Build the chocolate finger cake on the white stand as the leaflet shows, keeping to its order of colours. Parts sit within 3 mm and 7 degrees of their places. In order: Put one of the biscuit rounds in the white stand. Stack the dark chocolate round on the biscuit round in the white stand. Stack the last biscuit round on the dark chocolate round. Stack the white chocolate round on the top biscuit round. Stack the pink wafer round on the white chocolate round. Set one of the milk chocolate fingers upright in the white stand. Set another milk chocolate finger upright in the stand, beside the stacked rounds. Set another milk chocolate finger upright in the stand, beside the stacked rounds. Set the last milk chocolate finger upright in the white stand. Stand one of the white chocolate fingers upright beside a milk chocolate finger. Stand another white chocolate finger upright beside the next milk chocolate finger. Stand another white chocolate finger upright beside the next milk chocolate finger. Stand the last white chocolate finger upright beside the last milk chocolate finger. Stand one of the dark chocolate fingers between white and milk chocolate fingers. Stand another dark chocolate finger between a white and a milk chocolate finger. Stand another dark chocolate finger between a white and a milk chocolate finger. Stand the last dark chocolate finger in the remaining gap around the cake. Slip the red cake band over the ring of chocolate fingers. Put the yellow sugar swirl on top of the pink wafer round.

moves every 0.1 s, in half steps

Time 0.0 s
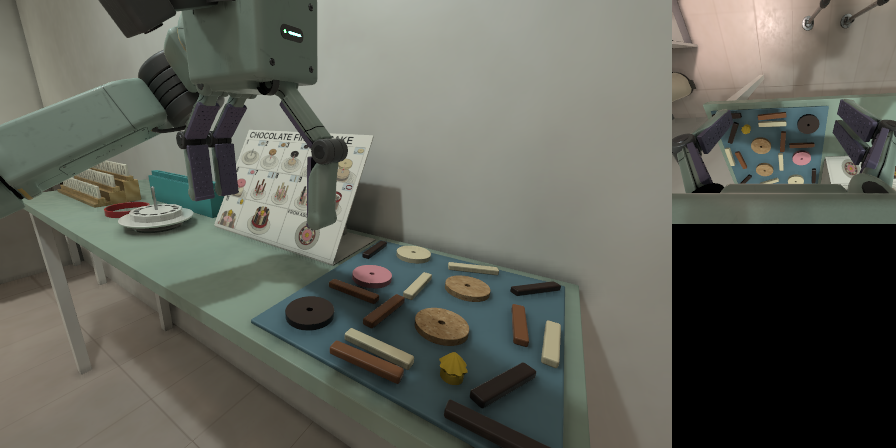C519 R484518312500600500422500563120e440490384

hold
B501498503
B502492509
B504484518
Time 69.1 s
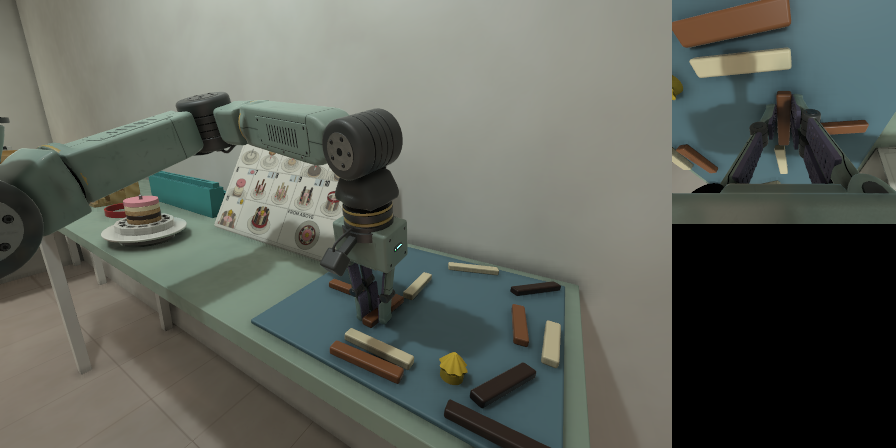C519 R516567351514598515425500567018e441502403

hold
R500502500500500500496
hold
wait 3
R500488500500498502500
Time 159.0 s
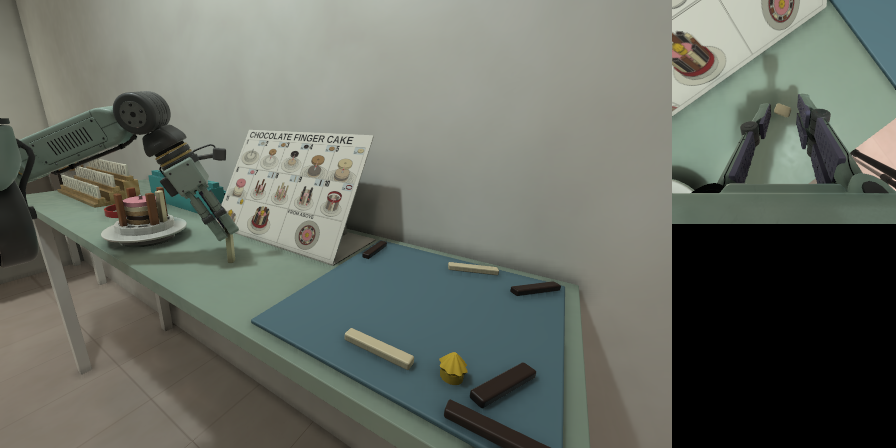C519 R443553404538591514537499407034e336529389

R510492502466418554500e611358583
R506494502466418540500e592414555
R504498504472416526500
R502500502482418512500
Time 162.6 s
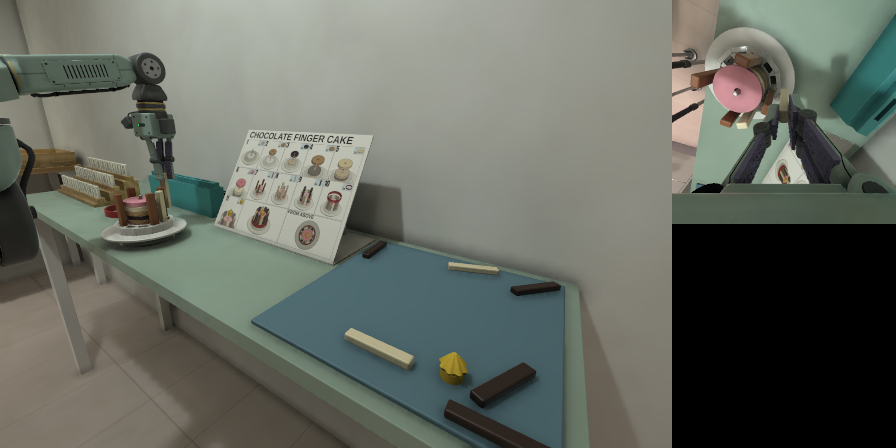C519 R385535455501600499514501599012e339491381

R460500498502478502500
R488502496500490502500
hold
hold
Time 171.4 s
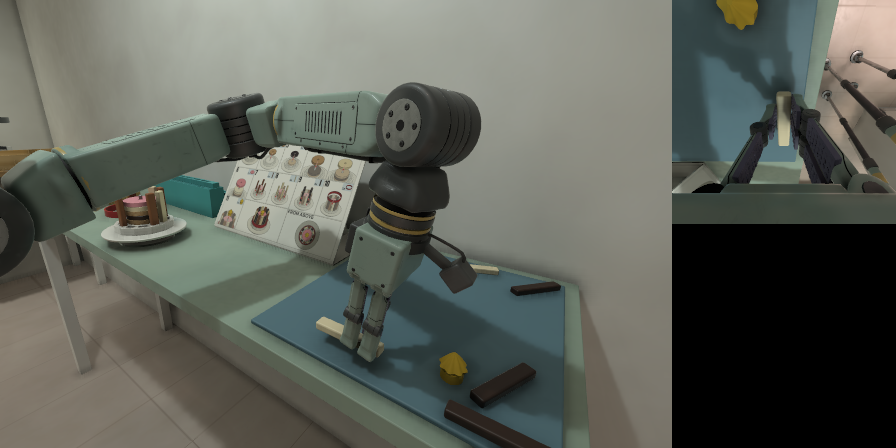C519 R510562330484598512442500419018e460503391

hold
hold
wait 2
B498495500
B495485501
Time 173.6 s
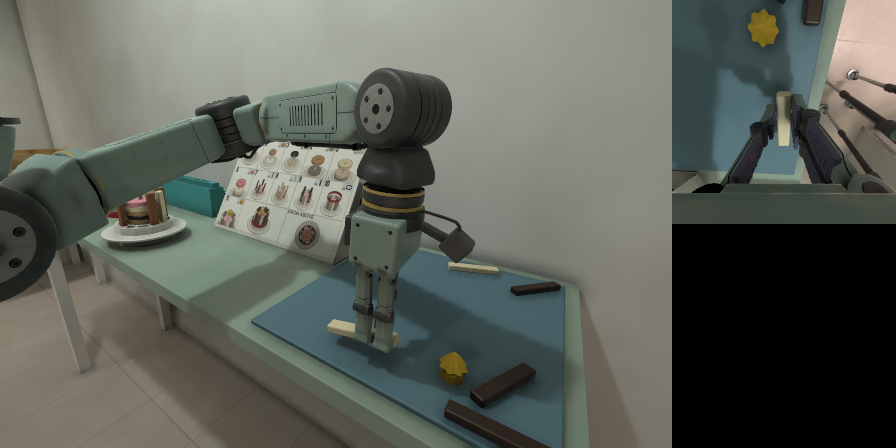C519 R514559330497600503447501415018e453504395

R419480593474480456500e287584587
R417482595476478454500e268598555
R415482597478480452500e258614518
R413482597480480450500e256640476
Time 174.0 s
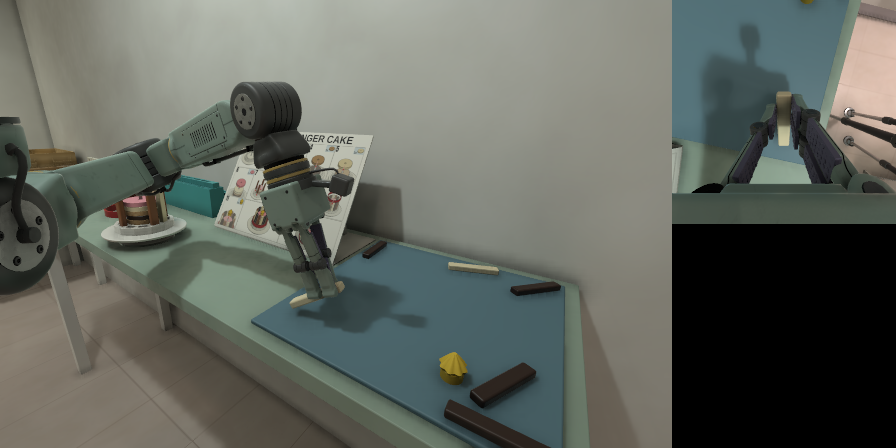C519 R494555353536592485462500408018e406524408

R411482599480478448500
R411484599482478446500
R411484599484478446500
R415486597488478448500
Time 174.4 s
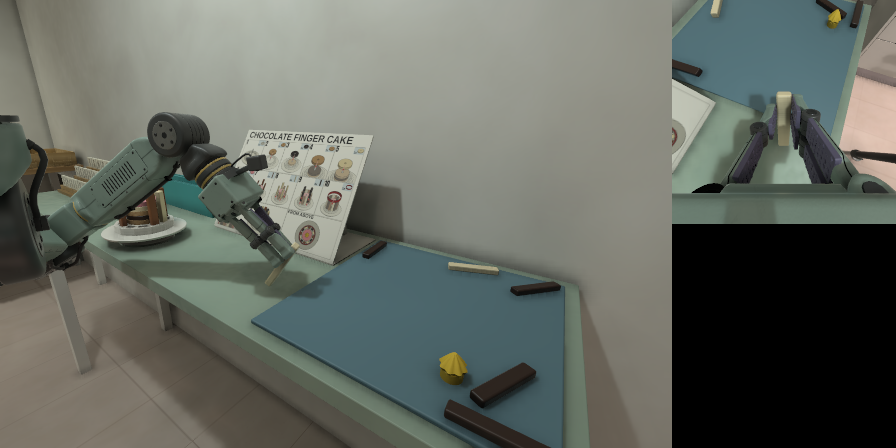C519 R476551373571568483477500403018e363559386

R413488601490478446500
R415496595492478446500e495654340
R417504595494478446500
R429520580496482454500
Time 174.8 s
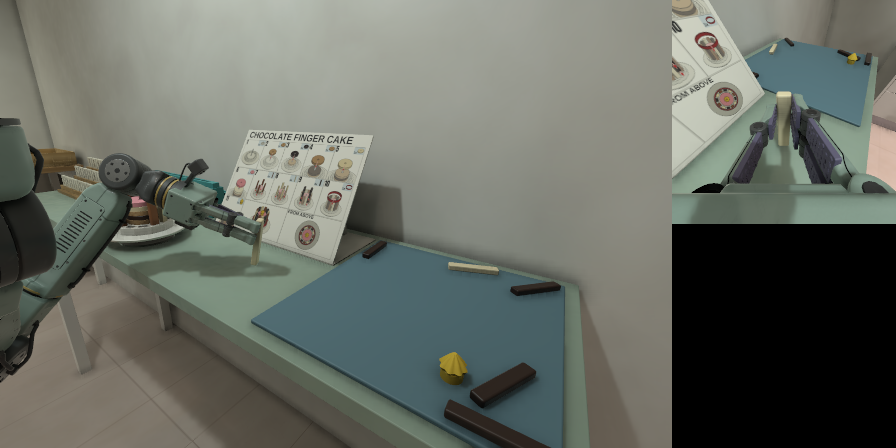C519 R458550393594534494493501400018e359592352

R446534562498488464500
R470534538498492478500
R488524518
R498512504
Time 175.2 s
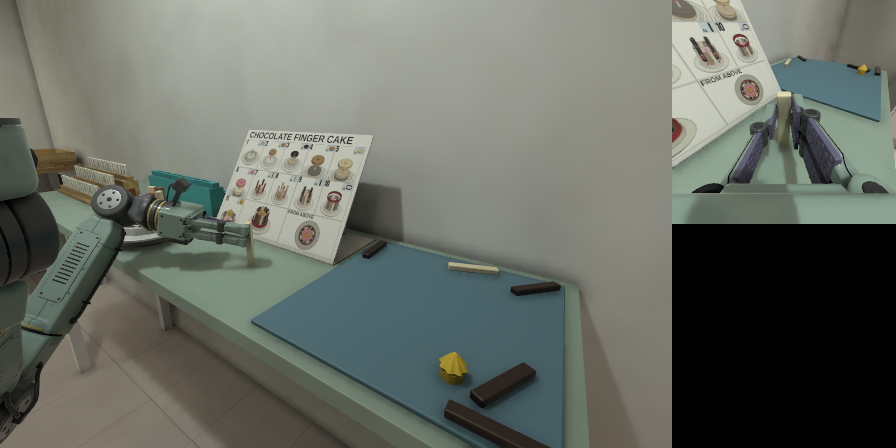C519 R452556400598521498498500400018e370604339

R500506500
R500502500500500500500
hold
R502502500500500500516
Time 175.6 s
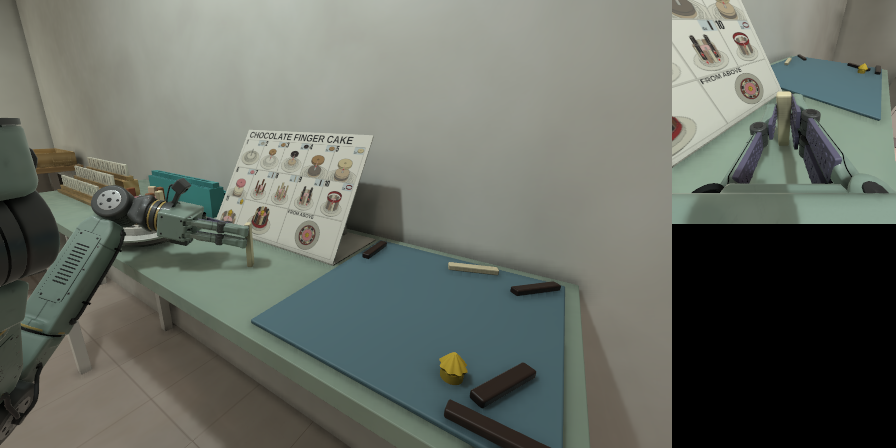C519 R452556400598521498498500400018e370604339

hold
hold
hold
hold
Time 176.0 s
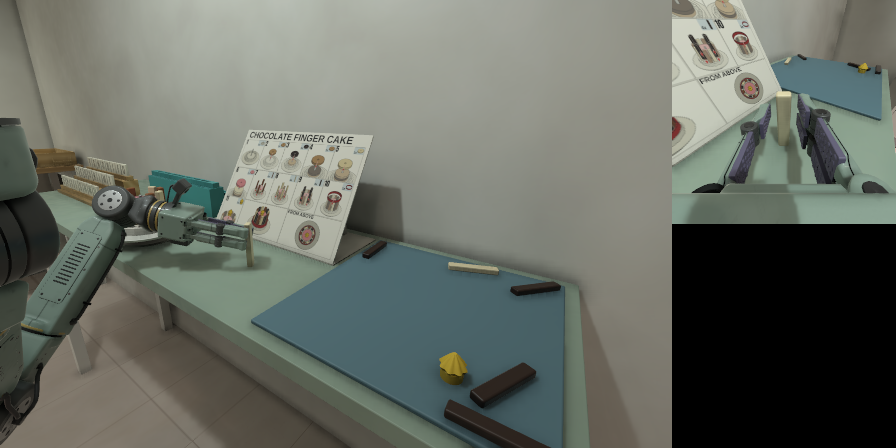C519 R453556400598521498498500400034e370604339

hold
hold
R500500500500506504500
R500498502500512510500
R500496504502528524500
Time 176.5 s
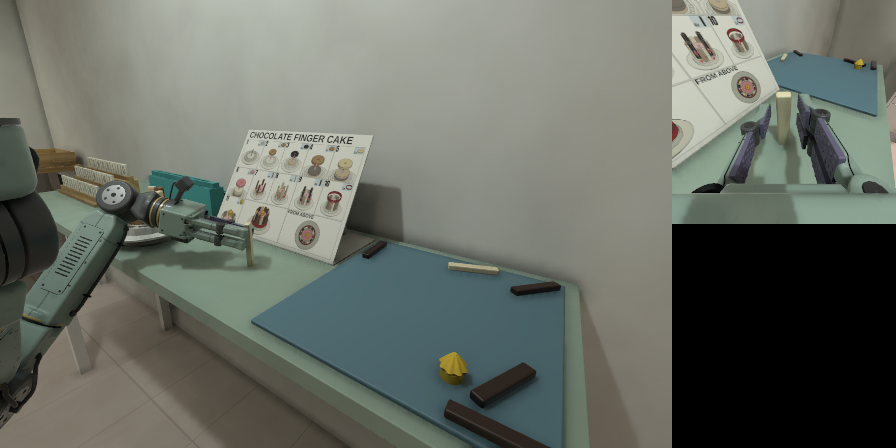C519 R453556400596526492492500400034e367602342

R502494506506544538500
R504492508512558550500
R508490506522568556500
R510486504532578562500
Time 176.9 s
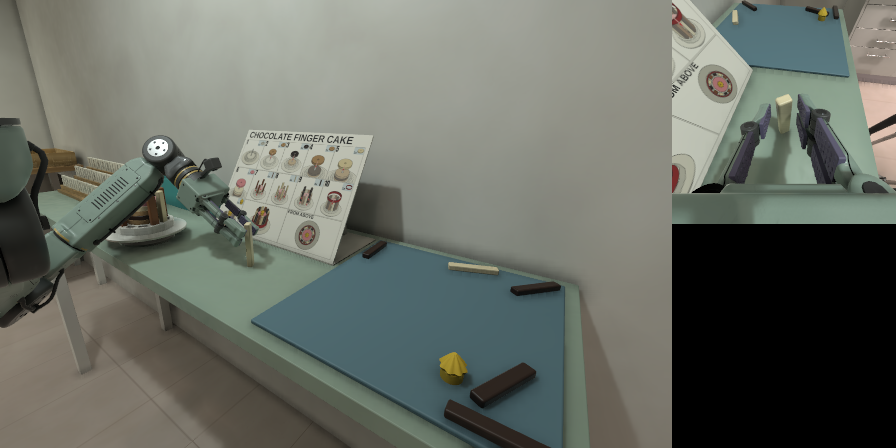C519 R454554402569561460449501414034e357574371

R512488502544582560500
R512490500554584552500e565344610
R512492496560582544500e544326572
R508492494564582536500e524304538
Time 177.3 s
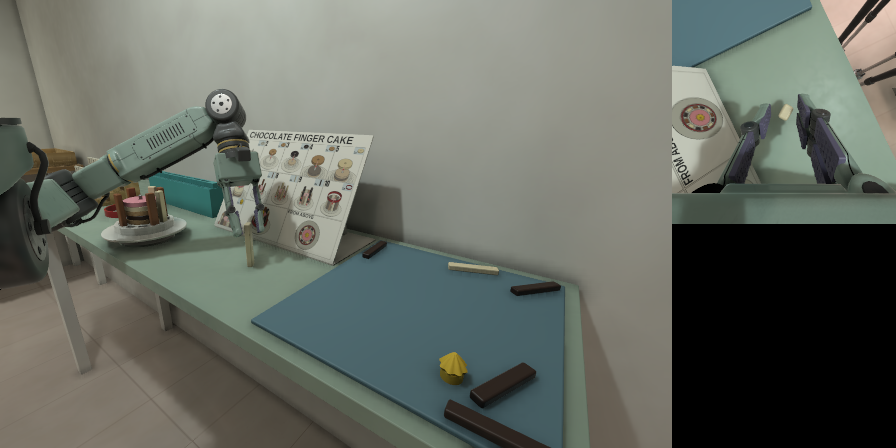C519 R456552401516593466409501459034e368539396

R504494494564574524500e506312502
R502494492558568514500e496336478
R500496494540546506500e492388472
R498500498522524502500
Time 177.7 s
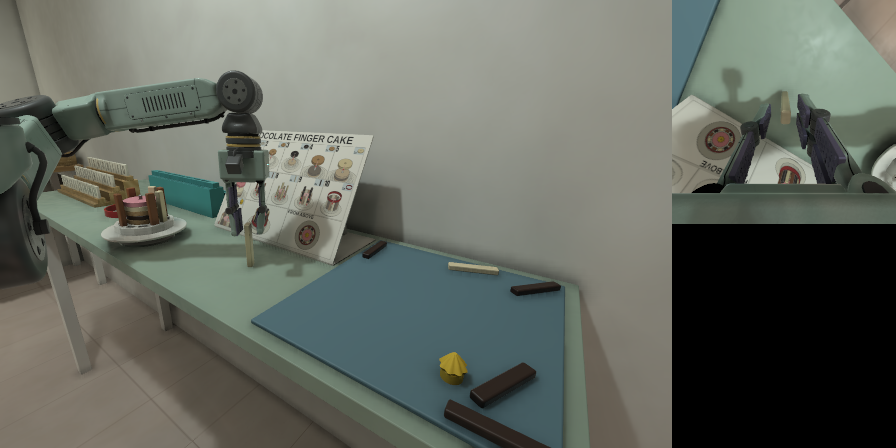C519 R457551400499600498400499499034e368506394

R500500500508510498500
hold
R500500500
R500500500500498500500
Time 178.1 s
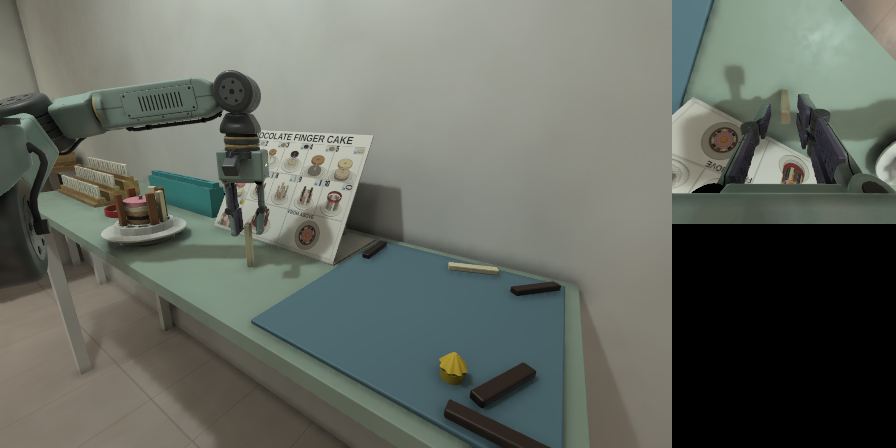C519 R457551400500600500400500502034e368505393

hold
R500500500
hold
R498500502500498500500
R496498502500498500476
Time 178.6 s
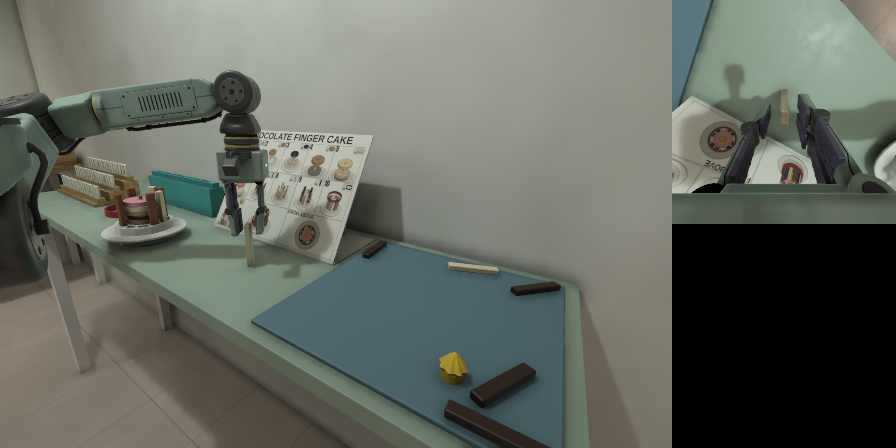C519 R456551400500600500400500501034e368505393

hold
hold
hold
hold
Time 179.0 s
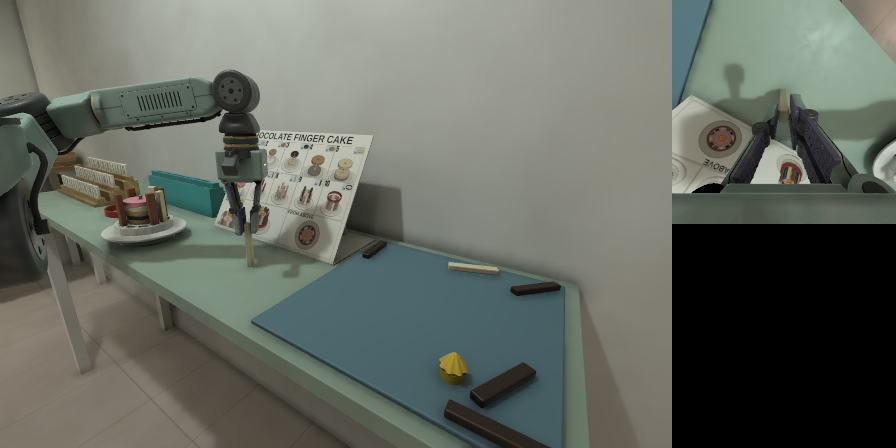C519 R456551400500600500400500501012e367505393

hold
R498498500500500500497
R492488502
R476472504500500500497
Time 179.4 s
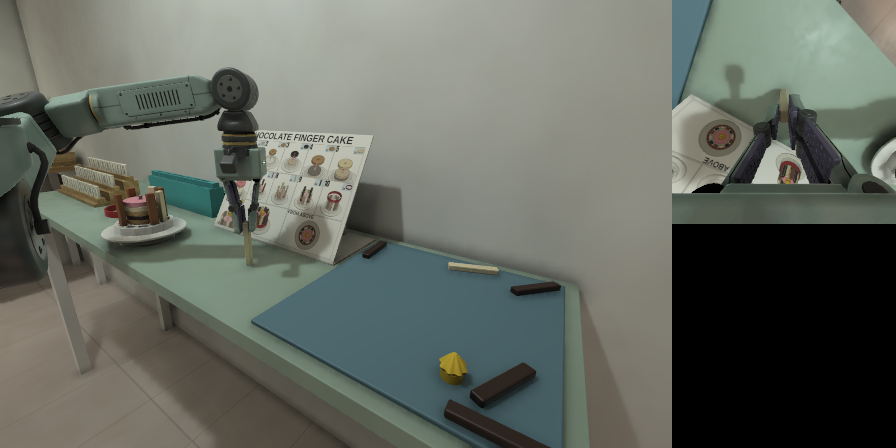C519 R455549400500600500400500501012e367505392

R446442510
R418424517e440456438
R396434521500502500500e425456420
R384456521e421478417
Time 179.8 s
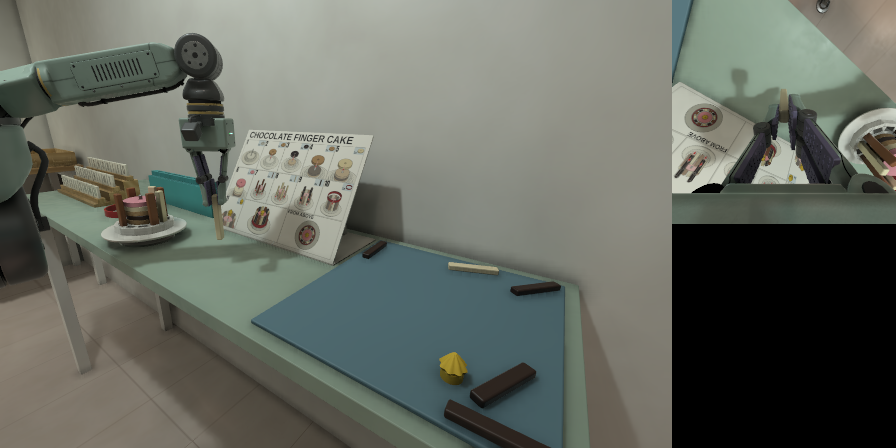C519 R440537403500600500400500501012e355498381

R380480523e425490412
R380496523500502502500e433504418
R378502523500504502500e441496412
R380500523e449500418
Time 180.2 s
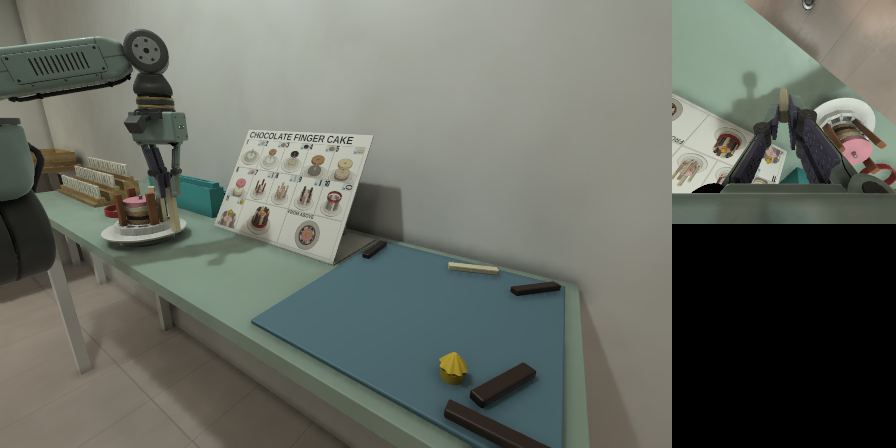C519 R412535409501600500400501503012e340498363

R380500523e459496420
R380502523500502502500e468494424
R378502525e474502436
R378500525500502502500e476518452
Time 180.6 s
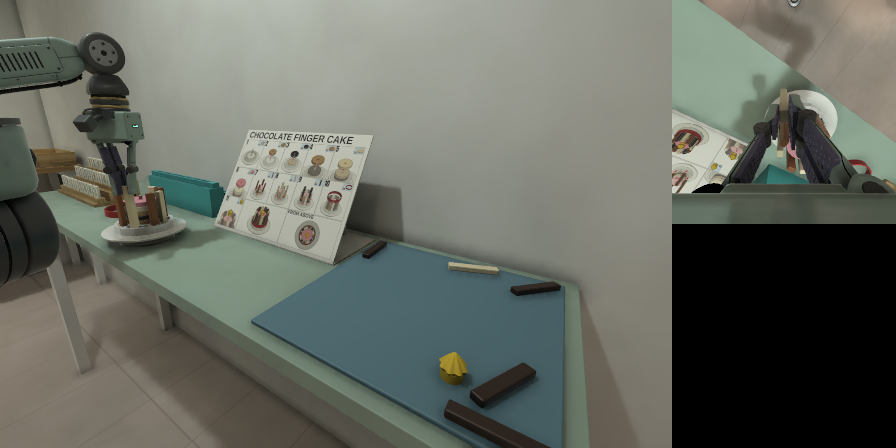C519 R387535414500600500400500504012e333498348

R382500529e484508460
R386502537500502502500e494488468
R396500559e504488498
R420500577500502502500e512498536
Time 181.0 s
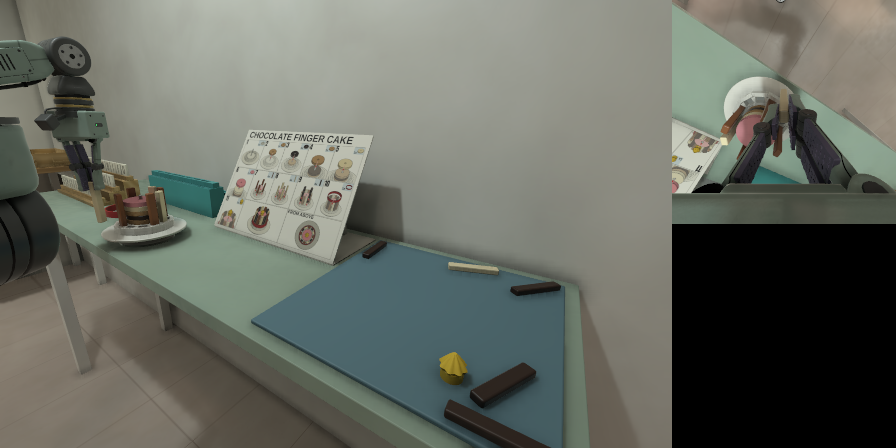C519 R364535424501600500400501506012e331498343

R461502590e522500564
R495502586502502502500
R512500562
R512500534
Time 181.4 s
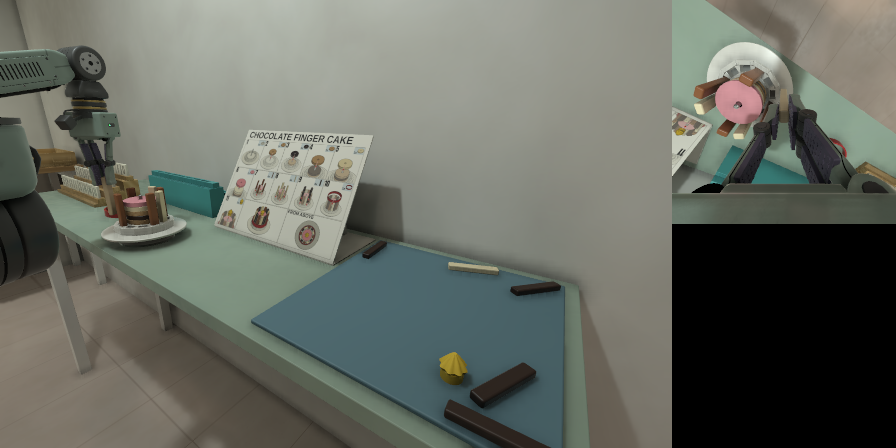C519 R362535438500600499400500507012e336498355

R508500512
hold
hold
hold
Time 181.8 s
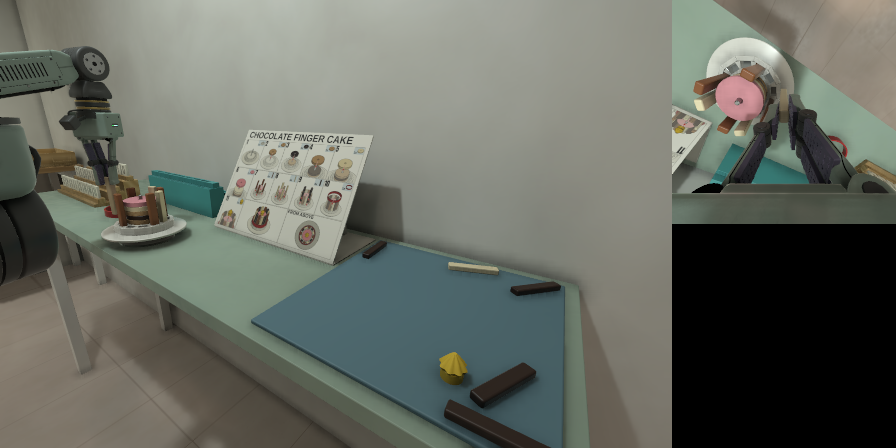C519 R363535439500600500400500507012e336498356

R506500502
R512500504500502500500
R522502502
R528504500
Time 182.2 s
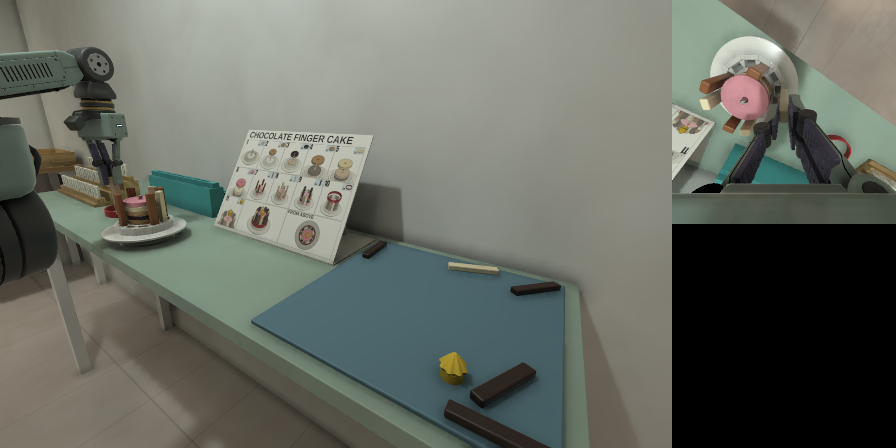C519 R365535440500600500400500508012e337498357

R524514500500502500500
R512526500
R504534500
R500534500
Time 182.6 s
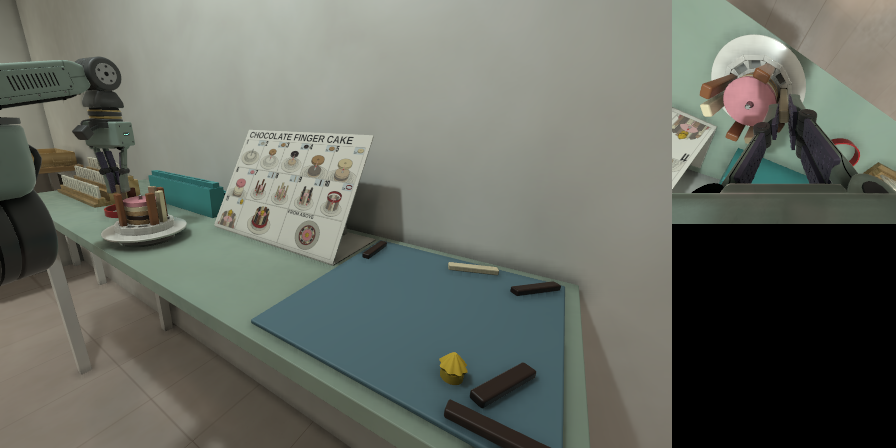C519 R368541439500600500400500508012e336500358

R500524500
R500514500
hold
hold
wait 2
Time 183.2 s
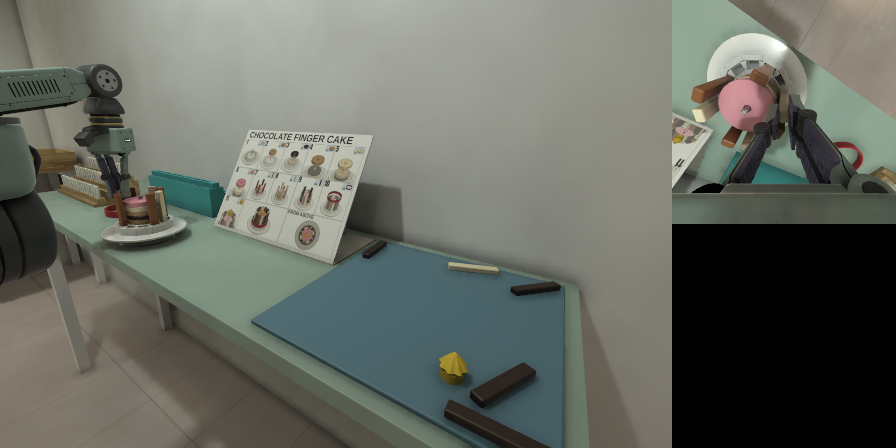C519 R368543439500600500400500508012e336502358

R500502500500500500510
hold
hold
hold
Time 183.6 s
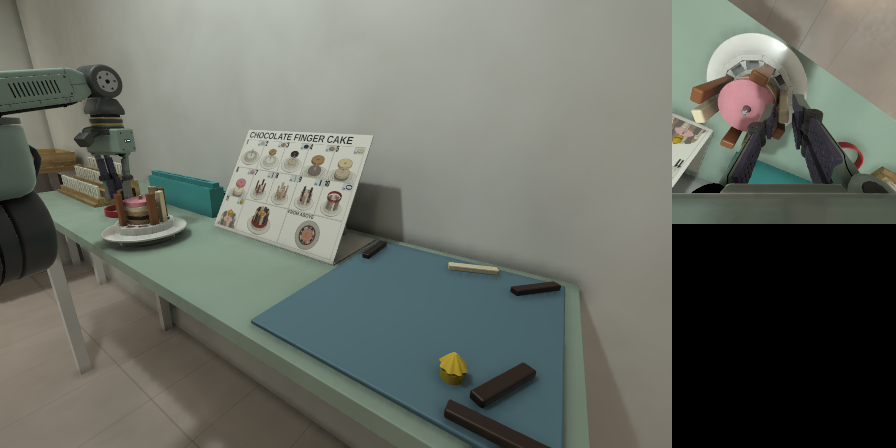C519 R368544439500600500400500508022e335502358

hold
hold
R500492500
R500478500
R502466500500498500500
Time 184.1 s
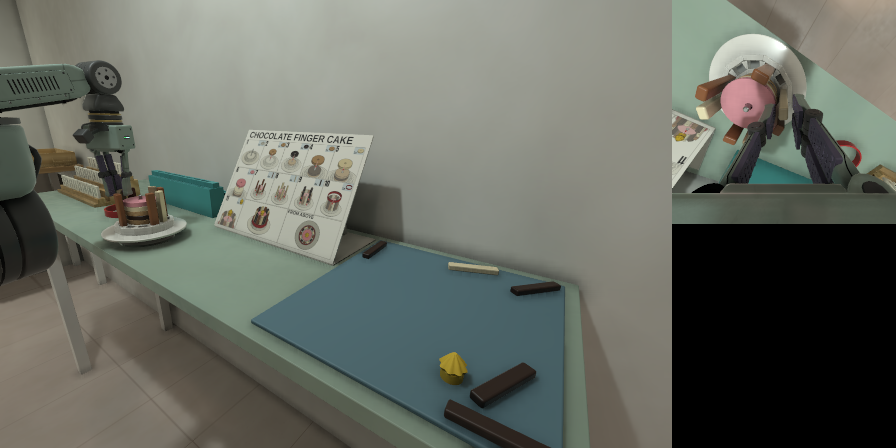C519 R368541439500600500400500508022e336501358

R506458498500496500500
R524466492500484500512
R552482482502466500500
R582496471502446500500
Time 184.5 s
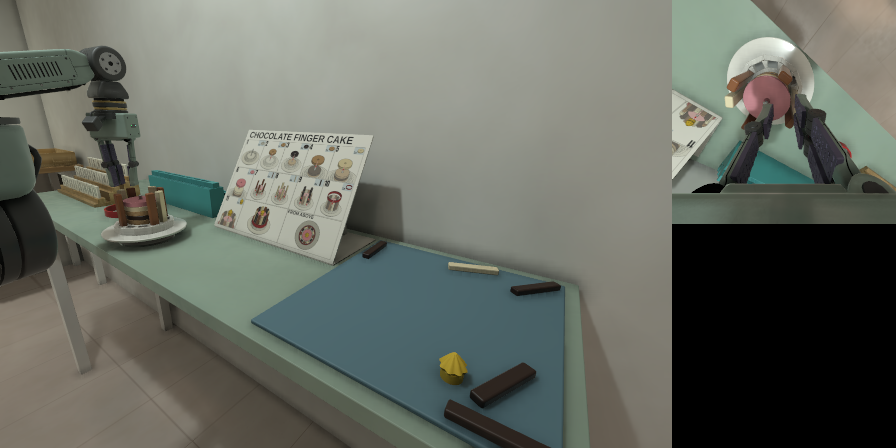C519 R376535437500600501400500491030e337497358

R604500463502432500500e516460496
R616500459502424500500e518470508
R618500457504420500500e520484522
R618500457504420502500e524496538
